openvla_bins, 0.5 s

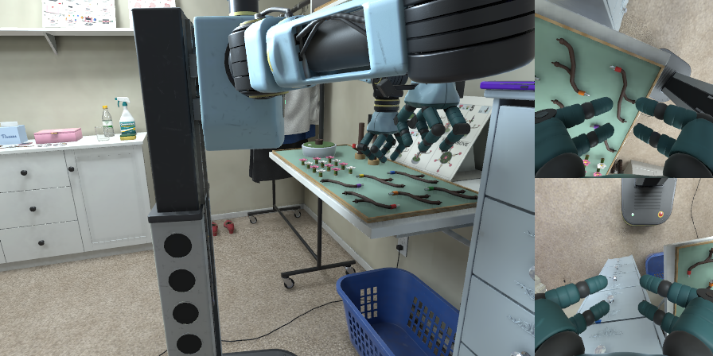R 275 -44 587, 3 96 29, -9 -29 95, 34, tips 19 -25 109, 19 25 110, -19 25 110, -19 -26 110. L 296 -38 868, 1 96 28, -82 17 -55, 23, tips 19 20 109, 19 -19 109, -19 -19 109, -19 19 109. Base. Camera 1168, -3 -96 -29

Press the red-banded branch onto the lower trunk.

128 128 128 128 128 128 78 128 128 128 128 128 128 128 128 128 128 128 128 128 177 143 129 130 127 53 128 128 128 128 128 128 128 128 128 128 128 128 128 128 128
